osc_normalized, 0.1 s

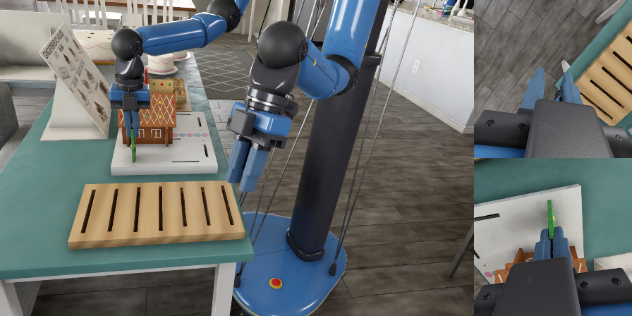R 546 22 111, 0 0 -100, 99 -17 0, 7. L 413 448 217, 28 19 -94, 31 -94 -10, 26. Base. Camera 625 903 549, -35 -79 -50, -93 35 9

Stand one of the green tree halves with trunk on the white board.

[0.000, 0.000, -0.012, 0.000, 0.000, 0.000, 0.83, 0.000, 0.000, 0.000, 0.000, 0.000, 0.000, 0.45, 0.000, 0.000, 0.000]
